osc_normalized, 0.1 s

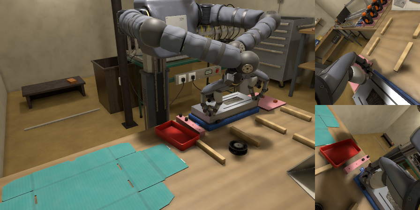R 510 -133 74, 0 1 -100, -92 -39 0, 2, tips 15 37 124, 24 56 125, 6 53 125, -10 43 56, -22 42 51. L 518 118 73, 1 0 -100, -49 -87 0, 2, tips 15 -37 124, 24 -52 125, 6 -56 124, -10 -43 56, -22 -42 50. Base. Camera 1061 -686 468, -78 46 -43, 53 85 -4

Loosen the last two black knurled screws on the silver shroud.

[-0.002, -0.003, 0.008, 0.000, 0.000, 0.000, 1.00, -0.006, -0.050, 0.019, 0.008, 0.031, 0.013, 0.000, 0.014, 0.007, 0.000, 0.000, 0.000, 0.000, 0.000, 0.000, -0.001, 0.000, 0.007, 0.000, 0.000, 0.000, 1.00, 0.000, 0.063, 0.019, 0.006, -0.019, 0.000, 0.000, -0.031, 0.012, 0.000, 0.000, 0.000, 0.000, 0.000, 0.000, 0.000, 0.000, 0.000]
